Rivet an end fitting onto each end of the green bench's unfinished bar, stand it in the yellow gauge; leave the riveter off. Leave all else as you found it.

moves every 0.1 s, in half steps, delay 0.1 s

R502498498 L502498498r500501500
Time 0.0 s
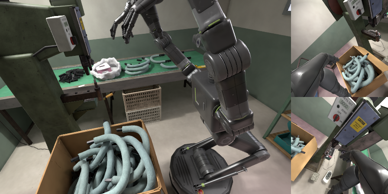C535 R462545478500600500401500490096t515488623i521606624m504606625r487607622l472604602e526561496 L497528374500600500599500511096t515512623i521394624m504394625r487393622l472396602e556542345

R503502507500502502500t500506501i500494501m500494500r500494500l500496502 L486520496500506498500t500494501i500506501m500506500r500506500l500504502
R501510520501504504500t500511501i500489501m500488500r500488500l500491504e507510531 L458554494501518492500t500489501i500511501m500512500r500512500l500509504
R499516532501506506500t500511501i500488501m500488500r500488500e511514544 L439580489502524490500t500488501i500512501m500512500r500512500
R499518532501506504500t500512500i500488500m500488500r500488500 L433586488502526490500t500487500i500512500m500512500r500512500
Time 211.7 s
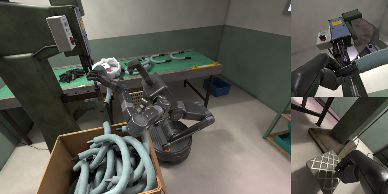C535 R414834511486599490421483441000t515541624i521551626m504550625r487551622l472553610e485743571 L403599456402504517507598517015t515469624i519441625m504439625r487436621l472442609e480638379

hold
hold
hold
hold
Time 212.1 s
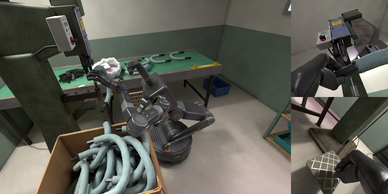C535 R414834511486599490421483441000t515541624i521551626m504550625r487551622l472553610e485743571 L403599456402504517507598517015t515469624i519441625m504439625r487436621l472442609e480638379

Lt509455474r500506498
hold
hold
hold
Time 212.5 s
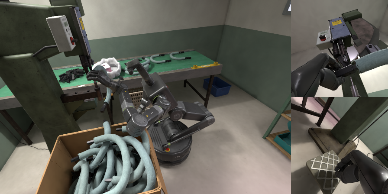C535 R414834511486599490421483441000t515541624i521551626m504550625r487551622l472553610e485743571 L403599456402504517507598517015t514469624i519441625m504439625r487436621l472442609e480638379

hold
hold
hold
hold
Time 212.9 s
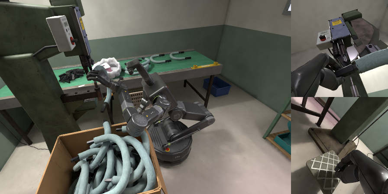C535 R414834511486599490421483441000t515541624i521551626m504550625r487551622l472553610e485743571 L403599456402504517507598517015t514469624i519441625m504439625r487436621l472442609e480638379

hold
hold
hold
hold
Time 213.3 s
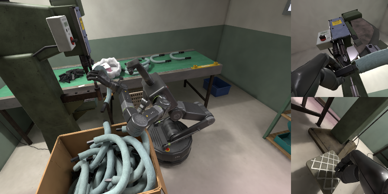C535 R414834511486599490421483441000t515541624i521551626m504550625r487551622l472553610e485743571 L403599456402504517507598517015t514469624i519441625m504439625r487436621l472442609e480638379

hold
hold
hold
hold
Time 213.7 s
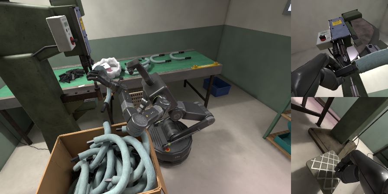C535 R414834511486599490421483441000t515541624i521551626m504550625r487551622l472553610e485743571 L403599456402504517507598517015t514469624i519441625m504439625r487436621l472442609e480638379

hold
L504502501498502502500
L506506501495502505500
L504506501
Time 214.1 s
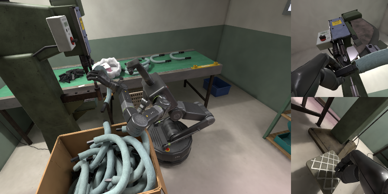C535 R414834511486599490421483441000t515541624i521551626m504550625r487551622l472553610e485743571 L403600456402503518506599514015t514469624i519440625m503438625r487436621l472442609e481639379

L504504501
L502504500
L502504500
L502504500
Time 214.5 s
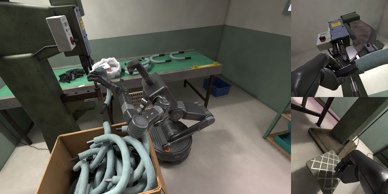C535 R414834511486599490421483441000t515541624i521551626m504550625r487551622l472553610e485743571 L403601456402503518505599514015t515469624i519440625m503438625r487436621l472442609e481640378

L502504500
L500502500t508456475i501519492
hold
L502500500
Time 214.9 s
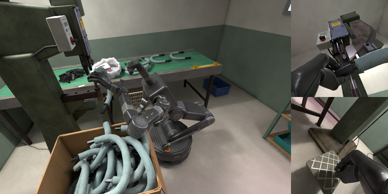C535 R414834511486599490421483441000t515541624i521551626m504550625r487551622l472553610e485743571 L403603456402503518505599514015t515469624i519440625m503438625r487436621l472442609e481641378

L508500501e505494497
Le504496499
L506496501
L504496503
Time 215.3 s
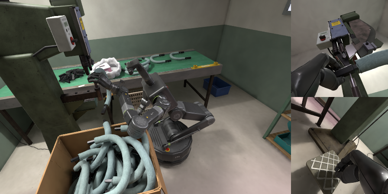C535 R414834511486599490421483441000t515541624i521551626m504550625r487551622l472553610e485743571 L403603456402503518505599514015t514469624i519440625m503438625r487436621l472442609e481640378

L502498502
hold
L504500501
hold
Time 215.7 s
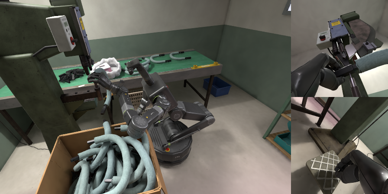C535 R414834511486599490421483441000t515541624i521551626m504550625r487551622l472553610e485743571 L403604456402503518505599514015t514469624i519440625m503438625r487436621l472442609e481641378

hold
hold
hold
hold
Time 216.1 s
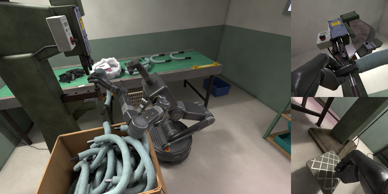C535 R414834511486599490421483441000t515541624i521551626m504550625r487551622l472553610e485743571 L403604456402503518505599514015t514469624i519440625m503438625r487436621l472442609e481641378

hold
hold
hold
hold
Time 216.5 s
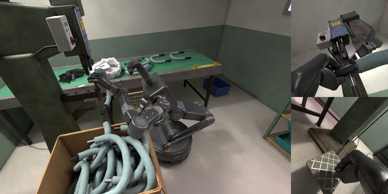C535 R414834511486599490421483441000t515541624i521551626m504550625r487551622l472553610e485743571 L403604456402503518505599514015t514469624i519440625m503438625r487436621l472442609e481641378

hold
hold
hold
hold
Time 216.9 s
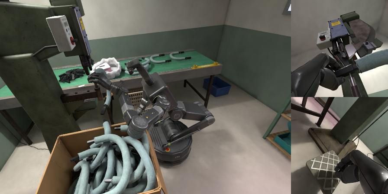C535 R414834511486599490421483441000t515541624i521551626m504550625r487551622l472553610e485743571 L403604456402503518505599514015t514469624i519440625m503438625r487436621l472442609e481641378

hold
hold
hold
hold
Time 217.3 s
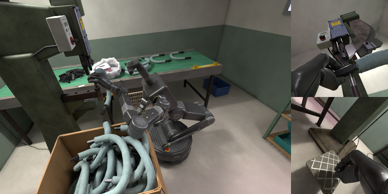C535 R414834511486599490421483441000t515541624i521551626m504550625r487551622l472553610e485743571 L403604456402503518505599514015t514469624i519440625m503438625r487436621l472442609e481641378

hold
hold
hold
hold
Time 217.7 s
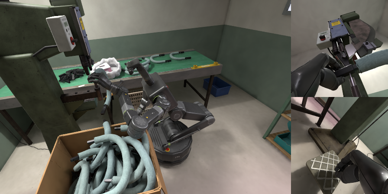C535 R414834511486599490421483441000t515541624i521551626m504550625r487551622l472553610e485743571 L403604456402503518505599514015t514469624i519440625m503438625r487436621l472442609e481641378

hold
hold
hold
R500502500 L504502501
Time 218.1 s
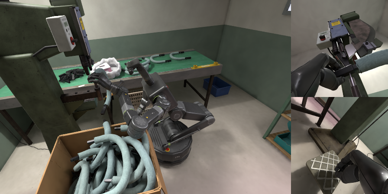C535 R414834511486599490421483441000t515541624i521551626m504550625r487551622l472553610e485743571 L403604456402503518505599514015t514469624i519440625m503438625r487436621l472442609e481641378

R500508500 L504506503500502500500
R502512500 L504510503
R502512500 L504510501
R502514500 L504508501
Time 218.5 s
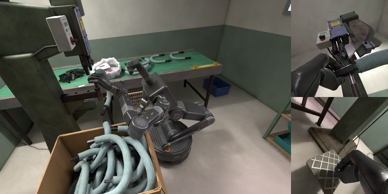C535 R414836511486599490421483441000t515541624i521551626m504550625r487551622l472553610e484743569 L403605456402503519505599513015t514469624i519440625m503438625r487436621l472442609e481642378

R500516498 L504504501
R500518500 L504500503
R498520500 L504500503t507456476r501506499
R500526500 L504500503
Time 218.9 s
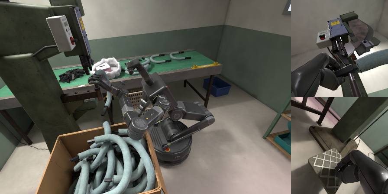C535 R414840511486599490421483441000t515541624i521551626m504550625r487551622l472553610e482743566 L403607456402503519505599513015t514468624i519440625m503438625r487436621l472442609e481643378

R500530500
R504534503t501504499i499496499m500499500
R506544503t501508497i499493497m500497499
R504542503t502510497i499491497
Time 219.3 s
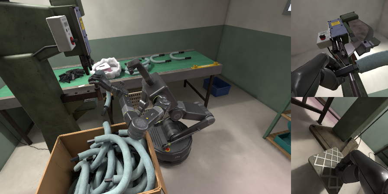C535 R413845510486598489421482441000t515543623i521552626m504550625r487551622l472553610e478743560 L403607456402502518505599513015t514468624i519440625m503438625r487436622l472442609e481643378

R504538503 L502500502i501520491r500507498
Re474496460
R503514505
R503492505 Li498518492
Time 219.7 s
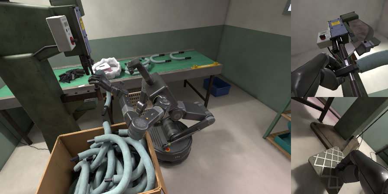C535 R413849510486598489421482441000t514544623i522551626m504549625r487551622l472553610e474742555 L403607456402502519505599513014t514468624i523440625m504438625r487436622l472442609e481643378

R503470505
R503452505
R503444505
R502442502
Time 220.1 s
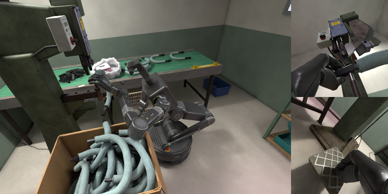C535 R414840511487599490421484441000t514544623i522551626m504549625r487551622l472553610e483743567 L403607456402502519505599513014t515468624i524440625m504438625r487436622l472442609e481643377

R498432500
R502456500
R502482500
hold
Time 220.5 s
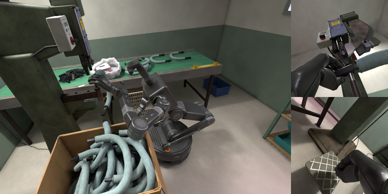C535 R414831511486599490421483441000t514544623i522551626m504549625r487551622l472553610e486743573 L403607456402502519505599513014t514468624i524440625m504438625r487436622l472442609e481643377

Lt508456476r501508497
Rt502507497i499494497
Rt501500500i499498499m501500500
Ri500498499
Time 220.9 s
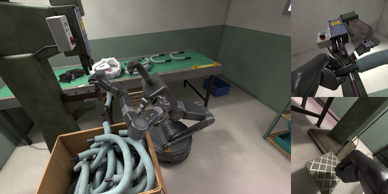C535 R414831511486599490421483441000t514543623i521550625m504549625r487551622l472553610e486742573 L403607456402503519505599513014t515468624i524440625m504438625r487436621l472442609e481643377

R502500500t501502499
Li496519492
Rt501502499i500501500
hold
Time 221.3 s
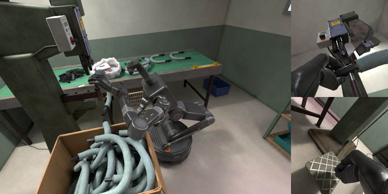C535 R414831511486599490421483441000t514540624i522549625m505550625r487551622l472553610e486743573 L403607456402503519505599513014t514468624i521440625m503438625r487436621l472442609e481643377

Rm499500500
Li499520491
hold
R502496500 L502496502
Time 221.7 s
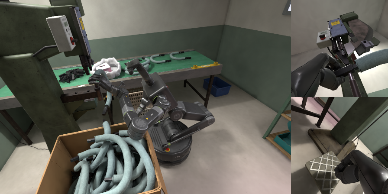C535 R414831511486599490421483441000t514540624i521549625m504550625r487551622l472553610e486743573 L403607456402503519505599513014t514468624i518440625m503438625r487436621l472442609e481643377

R502490500 L502490502
R502484502t500503499 L502482502
R500482502 L504476501
R500482502 L504474501e504482501
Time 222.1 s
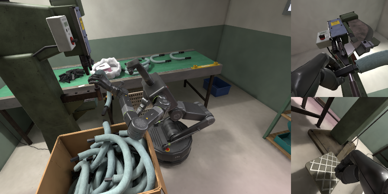C535 R414829511486599490421483441000t514540624i521549625m504550625r487551622l472553610e487742574 L403605456402503519505599513015t513469624i518440624m503438625r487436621l472442609e481642378

R500482500t501502499 L502476500e502484502
R502482500 L504478501
R502482500 L516480502
R500482500 L528482502
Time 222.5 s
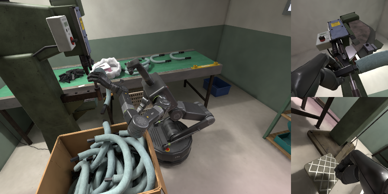C535 R414826511486599490421483441000t514540623i521549625m504550625r487551622l472553610e488742576 L404601456402503519505599513015t513469624i518440624m503438625r487436621l472442609e482639378

R500482500 L538484504
R502482500 L542486504
R502482500 L546488505e519486495
R500482502 L550488506
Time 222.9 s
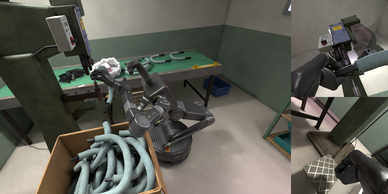C535 R414823511486599490421483441000t514540623i521549625m504550625r487551622l472553610e489741578 L411598457402503519505599513015t513469624i518440624m503438625r487436621l472442609e485637377

R500480500 L554488506
R500482500 L555490509
R502482500 L555490509
R500484502 L552490506e521484497
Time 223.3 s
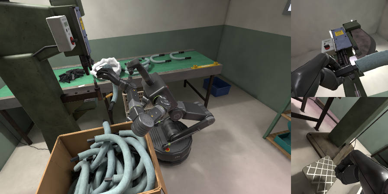C535 R414819511486599490421483441000t514540623i521549625m504550625r487551622l472553610e489741580 L423597458402503519505599513015t513469624i518440624m503438625r487436621l472442609e489634376

R500488500 L532492503
Ri501502500
hold
hold
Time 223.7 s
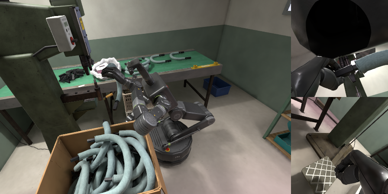C535 R414818511486599490421483441000t514540623i522549625m504550625r487551622l472553610e489741580 L427596458402503519505599513015t513469624i518440624m503438625r487436621l472442609e492633376

L504496503
hold
hold
R500496500 L500498500
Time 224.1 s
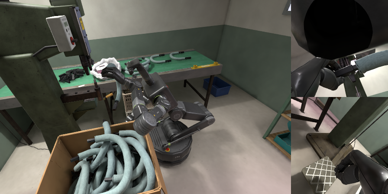C535 R414818511486599490421483441000t514540623i522549625m504550625r487551622l472553610e489741580 L427596458402503519505599513015t513469624i518440624m503438625r487436621l472442609e492633376

R498490500500500502500 L500500500
R498482500e505488493 Le502494500
R498478500e503478490 Le504486501
R500474500e502470488 L504496503e506482501
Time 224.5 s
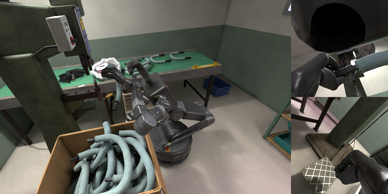C535 R413814511485598489421482441000t514540623i522549625m504550625r487551622l472553610e490738580 L427596458402502519505599513015t513469624i518440624m503438625r487436621l472442609e492631376

R502474500500500500500e500466490 Le504486501
R500468500e500460490 L498502500e506482501
R500464500e498456490 Le508478501
R502462500e498450490 Le510476502
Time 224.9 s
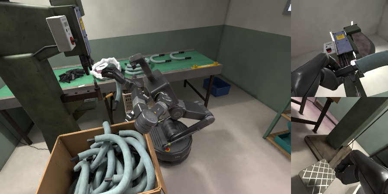C535 R413808511485598489421482441000t514540623i522549625m504550625r487551622l472553610e490730578 L427596458402503519505599513015t513469624i518440624m503438625r487436621l472442609e494627376

R500458500e496446489 L500500502e510476502
R500456500e496442489 Le510474503
R500454500e496442489 Le510474503
R502454500e498442490 Le510474503
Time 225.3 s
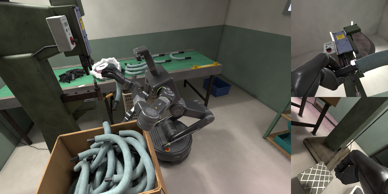C535 R413801511485598489421482441000t514540623i522549625m504550625r487551622l472553610e490719576 L427596458402502519505599513015t513469624i518440624m503438625r487436621l472442609e497622376

R502452500e497442491 L502498500t511456476r501507498e512474504
R502452500e497442491 Le511474506
R502452500e497442491 Le509472505
R502454500e497442491 Le509472507
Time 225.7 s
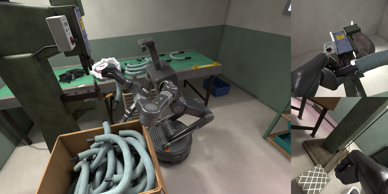C535 R413790510485598489421482441000t514540623i522549625m504550625r487551622l472553610e489707574 L427596458402503519505599513015t514469624i518440624m503439625r487436621l472442609e499616377

R502456502e495444491 L502498502e509474507
R502458502e496444489 Le509472507
R502460500e494444487 L502496502e507470507
R502462498e492444487 Le507470509
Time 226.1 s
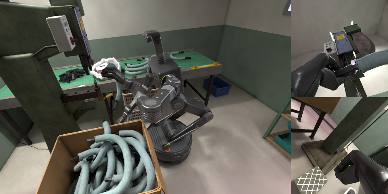C535 R413782511485598489421482441000t514540623i522549625m504550625r487551622l472553610e489696572 L427596458402503519505599513015t514469624i518440624m504439625r487436621l472442609e501610378

R502466500e492448487 Le507474507
R504472503i500501500e493456491 L502496500e505478507
R504476503e495466493 Le503482507
R502480500e497474495 Le501486504
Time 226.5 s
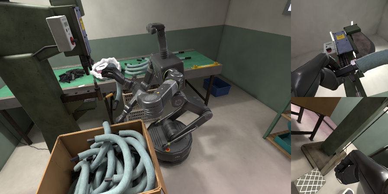C535 R413776511485598489421482441000t514540623i522548625m504550625r487551622l472553610e487686570 L427596458402503519505599513015t514469624i518440624m504439625r487436621l472442609e503605380

R500482500500500498500e499480496 L502494502
R502488500e498486498
R502492500e500492498
Ri500502500e500496500 L504496503
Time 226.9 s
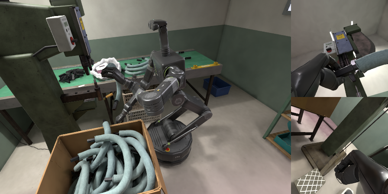C535 R414774511486598490421483441000t514540623i522548625m504550625r487551622l472553610e487683569 L427596458402503519505599513015t514469624i518440624m504439625r487436621l472442609e503604380

hold
hold
hold
hold
